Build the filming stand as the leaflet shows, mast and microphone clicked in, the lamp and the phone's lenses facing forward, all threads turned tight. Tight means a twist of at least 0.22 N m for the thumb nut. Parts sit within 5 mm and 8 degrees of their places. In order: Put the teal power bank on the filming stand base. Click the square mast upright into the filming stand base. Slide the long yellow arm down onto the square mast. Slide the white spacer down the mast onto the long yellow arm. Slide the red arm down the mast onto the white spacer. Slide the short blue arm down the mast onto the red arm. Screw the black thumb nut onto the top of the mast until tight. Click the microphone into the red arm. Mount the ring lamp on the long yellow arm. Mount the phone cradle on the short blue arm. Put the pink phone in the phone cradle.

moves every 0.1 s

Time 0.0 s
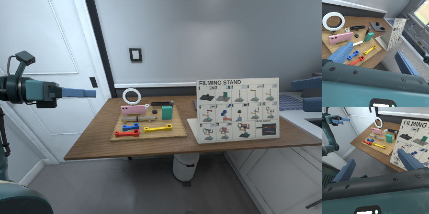C532 R565522297431543557565503576110e627565243 L444537331577533554563470429110e390589275

hold
R500498500 L500498500
R500492500e500492500 L500492500e500492500
R500485500e500484499 L500484500e501484500
R500478500e500478500 L500478500e500478500
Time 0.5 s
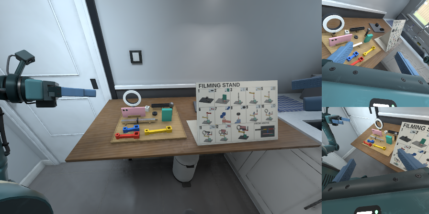C532 R565521297431543557565503576110e627566243 L444537331577533554563470429110e390590275

R500474500e501474502 L500474500e498474502
R500474500e501475502 L500475500e497475502
R500478500e500478501 L500478500e499478501
R500481500e500481500 L500481500e501481499
R500480500e500480500 L500480500e501480499
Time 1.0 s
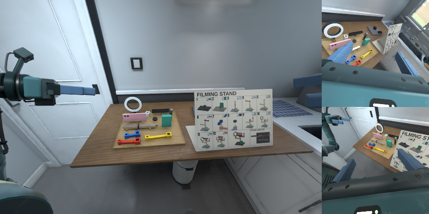C532 R565520297431544557565503576110e628565244 L444536331577533554563470429110e389588275

R500478500e500479500 L500479500e500479500
R500479500e500480500 L500479500e500479500
R500481500e500481499 L500481500e501480499
R500485500e499484497 L500485500e503484497
R500492500e499491497 L500492500e503491498
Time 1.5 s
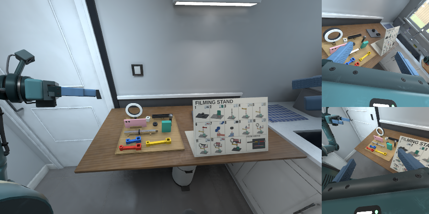C532 R565521297431543557565503576110e628565243 L444537331577533554563470429110e390589275

hold
hold
hold
hold
hold
L500499500 B501499500
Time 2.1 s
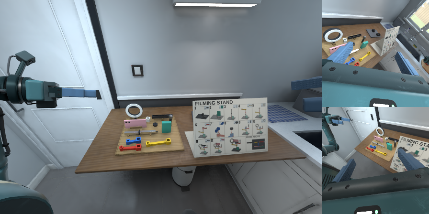C532 R565521297431543557565503576110e627565243 L444537331577533554563470429110e390589275

B503497501
B506493503
B509489505
B511486506
B514483508
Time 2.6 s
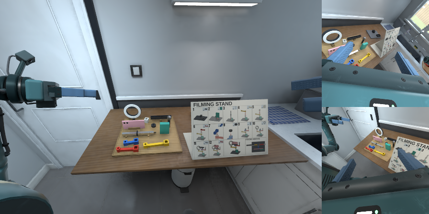C532 R565521297431543557565503576110e627565242 L444537331577533554563470429110e389588274

B517479509
B519476510
B522474511
B524472512
B525469513
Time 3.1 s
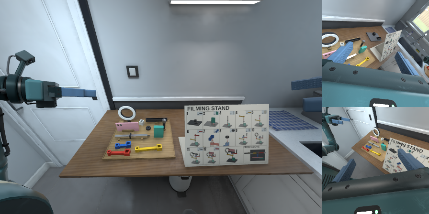C532 R565521297431543557565502576110e626565242 L444537331577533554563470429110e389588274

B527467514
B529466515
B530464516
B531463516
B531462516
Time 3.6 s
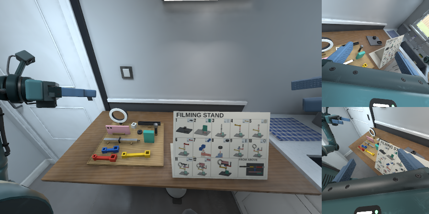C532 R565521297431543557565503576110e625565241 L444537331577533554563470429110e388588274

B532462517
B532461517
B532462517
B532462516
B531463516
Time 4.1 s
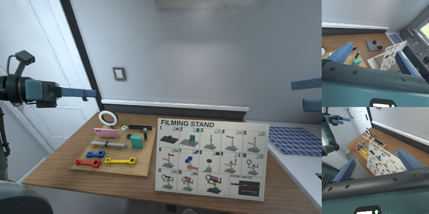C532 R565521297431543557565503576110e625565241 L444537331577533554563470429110e388588274

B530464516
B529465515
B528467514
B526469513
B524471513
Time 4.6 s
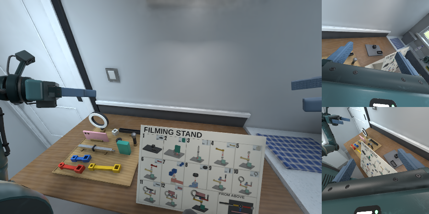C532 R565521297431543557565503576110e626565242 L444537331577533554563470429110e389588274

B522473512
B519476510
B517480509
B515482508
B512485506
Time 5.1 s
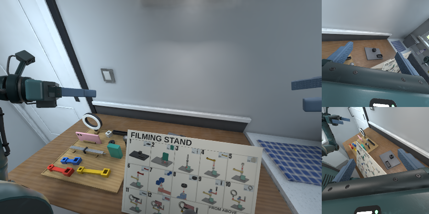C532 R565521297430543557565503576110e627565242 L444537331577533554563470429110e389588274

B509489505
B506493503
B503496502
hold
hold
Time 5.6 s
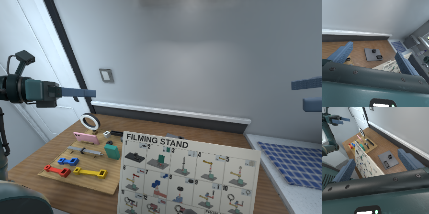C532 R565521297430543557565503576110e627565243 L444537331577533554563470429110e390588275

hold
hold
hold
R501505503501500499500 L500500500500500500460
R502510506503500499500 L500500500500500500460
R504518512505499498500 L500500500500500500460
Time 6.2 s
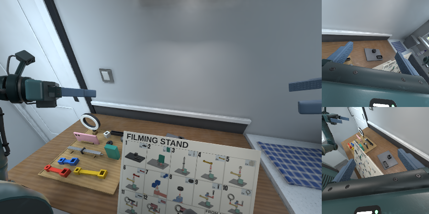C532 R565524298431543558565500576110e627567243 L444537331577533554563470429110e390588275

R506526516507498497500
R506531519508499496500
R506532520508499495500
R506531519507499495500 L500500500500500500460
R506528518507499496500 L500500500500500500460
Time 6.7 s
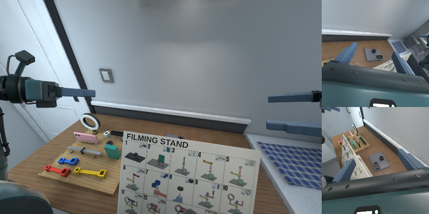C532 R569539308432540562562485577110e621582238 L444537331577533554563470429087e390588275

R504521513506499497500 L500500500500500500464
R503514508
R501507504501500499500
hold
R500500500
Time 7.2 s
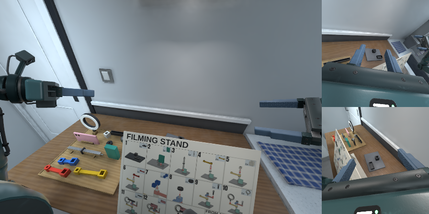C532 R570546312433538563560479577110e618587236 L444537331577533554563470429051e390588275

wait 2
L501500500
L503500501499500500500
L505500501498501499500
L508501501496502499500e501497506
L511501502495502499500e501495508
